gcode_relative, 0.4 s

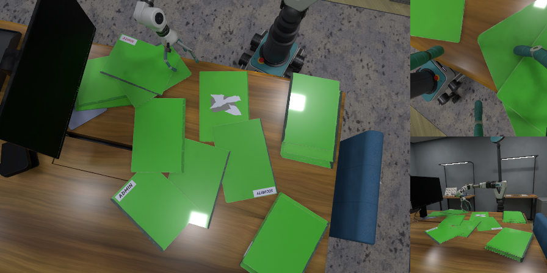R 507 -343 40, -4 47 -88, 12 -88 -47, 126, tips 0 -69 199, 60 35 199, -60 35 200. Base. Camera 1106 110 1418, -22 -12 -97, -51 86 1

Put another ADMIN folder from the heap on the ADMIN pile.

G91 G1 X0.2 Y0.4 Z-3.9 A0.1 B-0.2 C0.8 S126.1
